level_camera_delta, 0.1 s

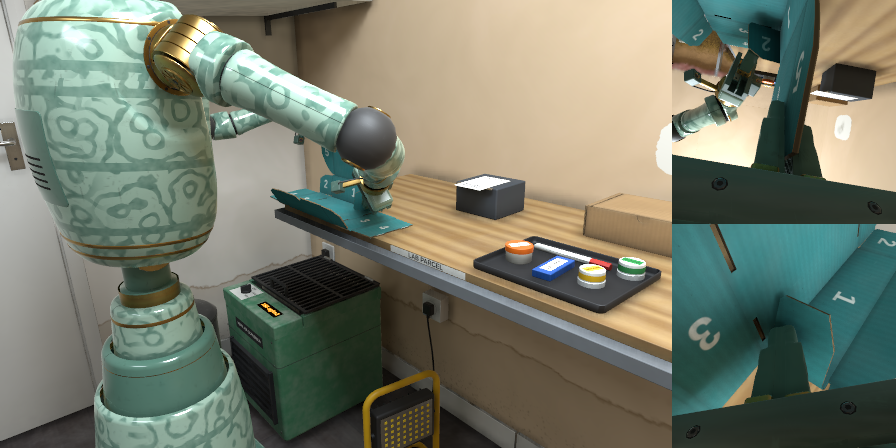R 57 345 1193, -10 61 78, -39 -75 54, 0. L -18 221 1377, 51 49 -70, 82 -3 57, 2. Base. Camera 396, -2 31 95, 100 5 0

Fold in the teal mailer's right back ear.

R496501529501502499501 L500506501501498501498 B500500500
